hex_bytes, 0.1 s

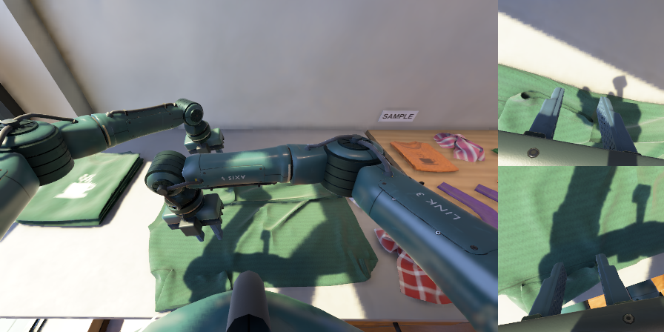R -94 427 235, 20 98 0, 98 -20 0, 36. L -117 424 513, 21 96 21, 98 -21 1, 40. Base. Head 0 41. Camera 1336, 0 66 75, 100 0 0

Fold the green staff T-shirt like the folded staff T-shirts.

800800800800800800AB3800800800800800800A20800839800800800
